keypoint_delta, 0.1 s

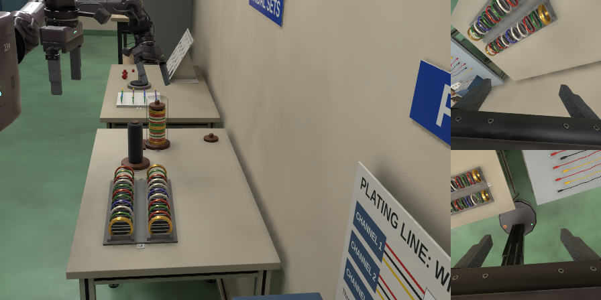R -324 310 1075, 0 100 0, -6 0 -100, 110. L -215 484 1737, 33 82 -47, 54 24 80, 110. Base. Camera 858, 2 39 92, 100 -5 0

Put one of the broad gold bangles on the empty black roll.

R500500500 L506564504506494486478506505 B500500500
